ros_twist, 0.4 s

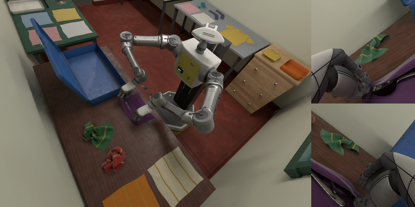R 641 -107 829, 34 0 -94, 94 0 34, 25, tips 15 30 134, 25 71 136, 7 71 136, -11 44 71. L 648 96 828, 34 0 -94, -94 0 -34, 0, tips 19 -51 133, 27 -62 137, 6 -52 133, -11 -46 60. Base. Camera 905 474 1776, -40 -36 -84, -81 58 14

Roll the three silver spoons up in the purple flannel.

right_twist: {linear: {x: 0.002, y: 0.000, z: 0.025}, angular: {x: 0.00, y: 0.08, z: 0.00}}
right_gripper: {position: 0.030}
right_thumb: {thumb_x: -0.002, thumb_y: -0.008, thumb_z: 0.000}
right_index: {index_x: 0.000, index_y: 0.010, index_z: 0.000}
right_middle: {middle_x: 0.000, middle_y: 0.011, middle_z: 0.000}
right_ring: {ring_x: 0.000, ring_y: 0.000, ring_z: 0.000}
left_twist: {linear: {x: 0.000, y: 0.000, z: 0.000}, angular: {x: 0.00, y: 0.00, z: 0.00}}
left_gripper: {position: 0.000}
left_thumb: {thumb_x: 0.000, thumb_y: 0.000, thumb_z: 0.000}
left_index: {index_x: 0.000, index_y: 0.000, index_z: 0.000}
left_middle: {middle_x: 0.000, middle_y: 0.000, middle_z: 0.000}
left_ring: {ring_x: 0.000, ring_y: 0.000, ring_z: 0.000}
cmd_vel: {linear: {x: 0.000, y: 0.000}, angular: {z: 0.000}}
